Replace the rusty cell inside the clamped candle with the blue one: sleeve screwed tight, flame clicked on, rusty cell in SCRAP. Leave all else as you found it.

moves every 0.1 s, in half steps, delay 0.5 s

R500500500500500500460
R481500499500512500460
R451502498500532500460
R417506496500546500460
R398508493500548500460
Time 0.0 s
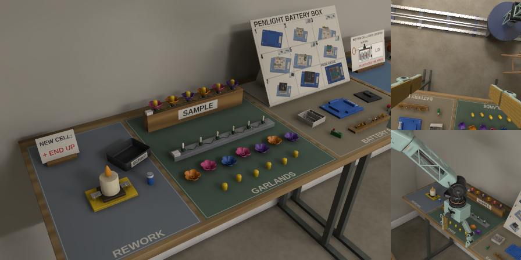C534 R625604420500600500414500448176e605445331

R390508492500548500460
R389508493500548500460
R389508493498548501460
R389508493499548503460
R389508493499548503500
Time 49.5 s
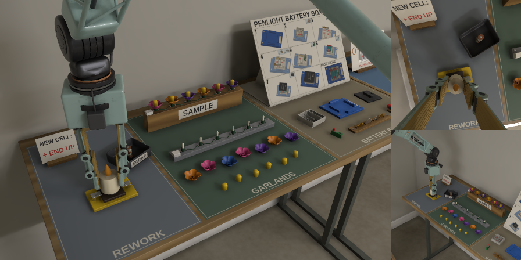C534 R448639411500600500599500513042e500481334

R500502500500586500500
R500502500500584500500
R500502500500584500500
R500502500500586500500
R500502500500584500500
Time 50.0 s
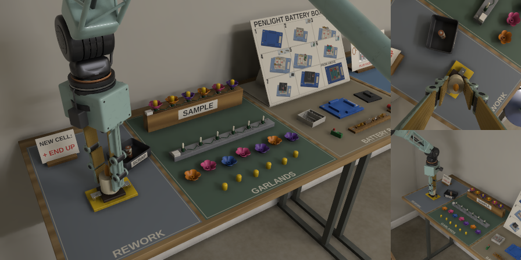C534 R448639411500600500575500434042e500481334

R500502500500584500500
R500502500500586500500
R500502500500584500500
R500502500500584500500
R500504500500584500500
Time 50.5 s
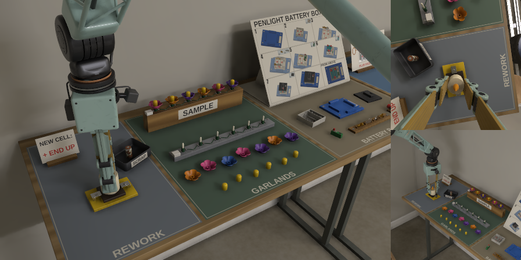C534 R448639411500600500506500400042e500481334

R500504500500586500500
R500502500500586500500
R500502500500584500500
R500502500500584500500
R500502500500584500500
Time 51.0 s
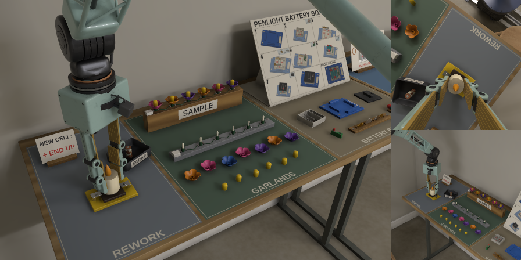C534 R448639411500600500441500420042e500481334

R500502500500586500500
R500502500500586500500
R500502500500584500500
R500502500500584500500
R500504500500584500500
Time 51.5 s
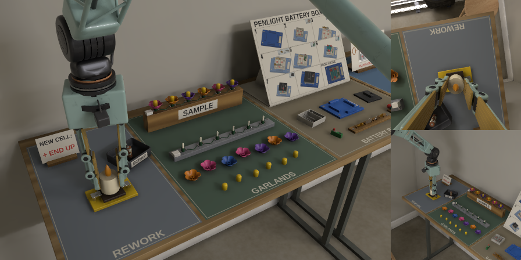C534 R448639411500600500400500493042e500481334

R500504500500586500500
R500502500500586500500
R500502500500584500500
R500502500500584500500
R500502500500584500500
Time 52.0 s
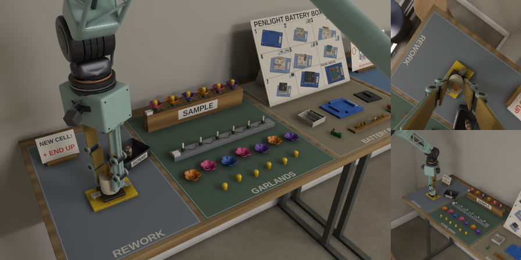C534 R448639411500600500419500559042e500481334

R500502500500584500500
R500502500500584500500
R500502500500586500500
R500502500500586500500
R500502500500566500510
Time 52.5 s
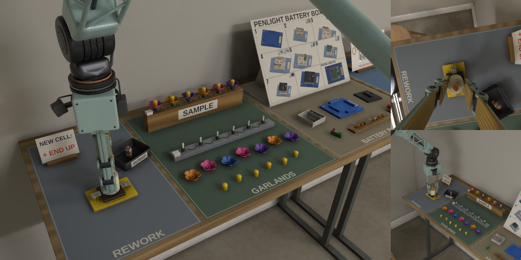C534 R448639411500600500492500600042e500481334

R500502500500532500500
hold
R500502500500500500500
hold
hold
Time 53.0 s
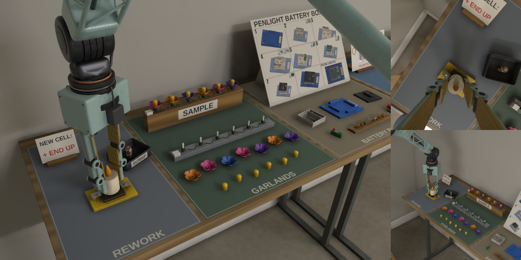C534 R448639411500600500564500577042e499481334

R500498500500480500500
R500498500500448500500
R500500500500424500500
R500502500500416500500
R500500500500416500500
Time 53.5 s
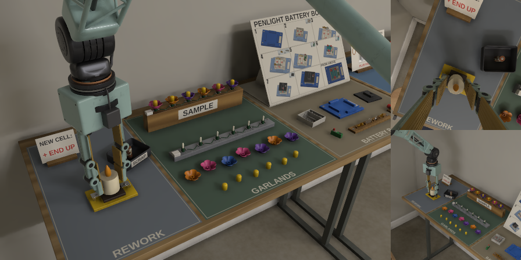C534 R448640411500600500570500572053e499482334

R500500500500416500500
R500500500500416500500
R500500500500416500500
R500500500500416500500
R500500500500416500500
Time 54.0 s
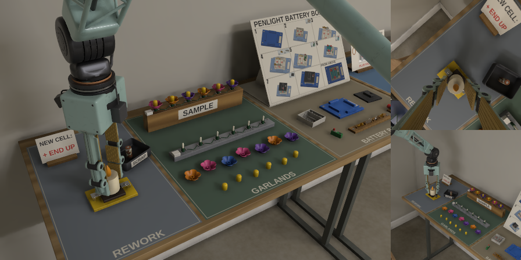C534 R448640411500600500521500598052e499482334

R499500503500416500500
R501500502500418500500
R500500500500418500500
R500500500500416500500
R500500500500416500500
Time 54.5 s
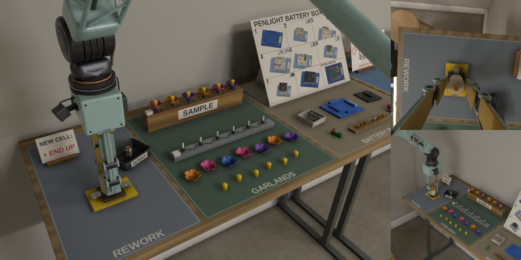C534 R448640411500600500447500585052e500481334

R500500500500416500500
R500500500500416500500
R500500500500416500500
R500500500500416500500
R500500500500416500500
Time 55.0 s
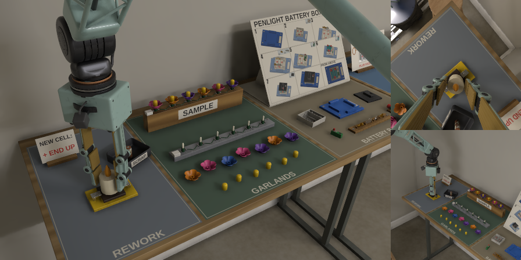C534 R448640411500600500401500516052e500481334

R500500500502416499500
R500500500502416499500
R500500500500416500500
R500500500500416500500
R500500500500416500500
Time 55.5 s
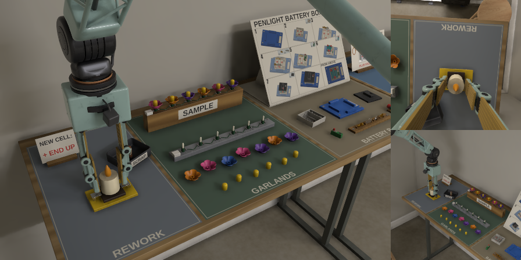C534 R448640411500600500414500449052e500482335

R499500498500416500500
R500500500500416500500
R500500500500416500500
R500500500500420500500
R500500500500448500500
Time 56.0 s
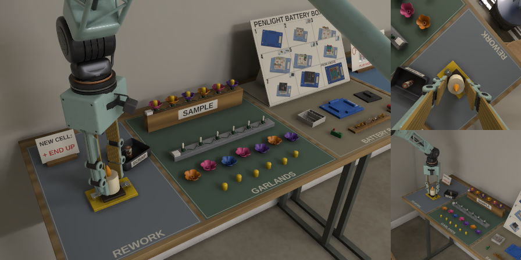C534 R448640411500600500474500403052e500482334

R500500500500480500500
hold
R500500500500502500477
hold
hold
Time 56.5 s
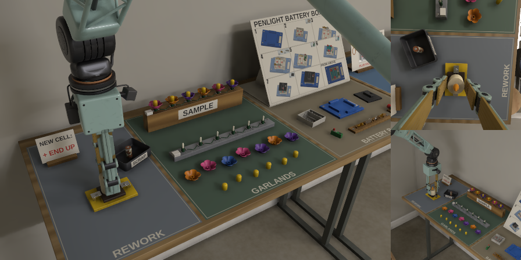C534 R448640411500600500549500413052e500482334

hold
hold
hold
hold
hold
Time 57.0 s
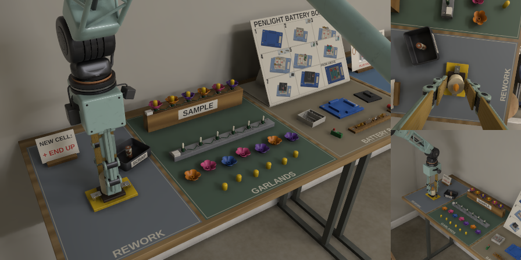C534 R448640411500600500549500413043e500482334

R500500500500534500500
R500500500500568500500
R500500500500584500500
R500500500500584500500
R500500500500584500500
R500500500500584500500
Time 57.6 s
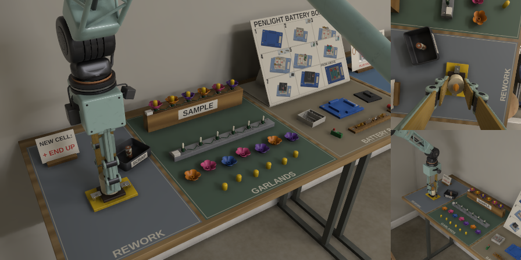C534 R448640411500600500547500412042e500482334

R500500500500584500500
R500500500500584500500
R500500500500584500500
R500500500500584500500
R500500500500584500500
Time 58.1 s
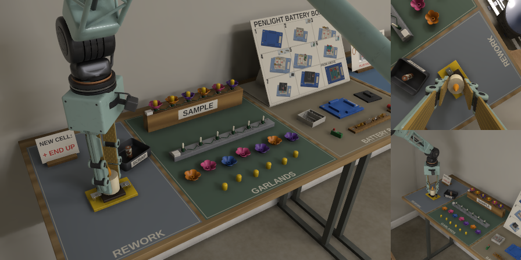C534 R448640411500600500466500406042e500482334

R500500500500584500500
R500500500500584500500
R500500500500584500500
R500500500500584500500
R500500500500584500500
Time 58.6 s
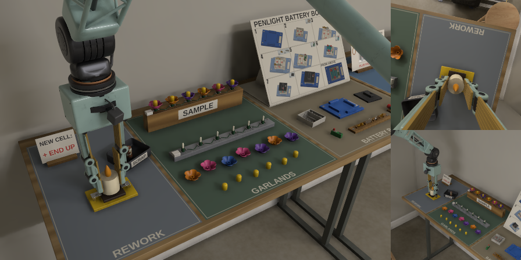C534 R448640411500600500414500449042e499482334

R500500500500584500500
R500500500500584500500
R500500500500584500500
R500500500500584500500
R500500500500584500500
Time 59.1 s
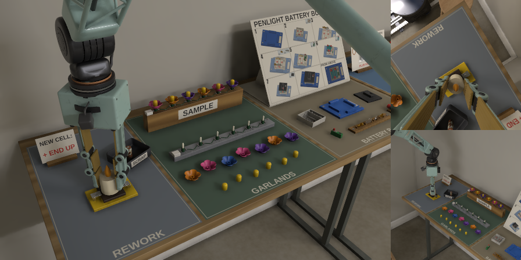C534 R448640411500600500403500524042e499482334

R500500500500584500500
R500500500500584500500
R500500500500584500500
R500500500500584500500
R500500500500584500500
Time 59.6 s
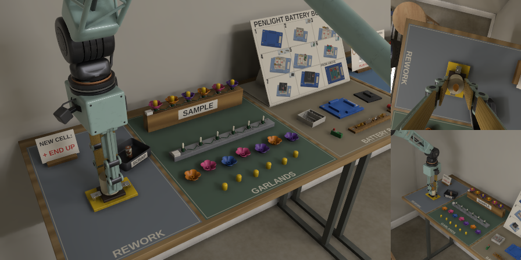C534 R448640411500600500454500589042e499482334

R500500500500584500500
R500500500500584500500
R500500500500568500510
R500500500500536500500
hold
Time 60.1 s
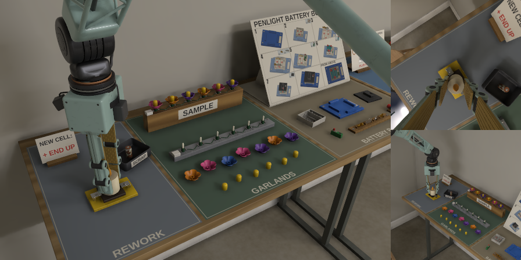C534 R448640411500600500530500595042e499482335

hold
R500500500500484500500
R500500500500452500500
R500500500500426500500
R500500500500416500500
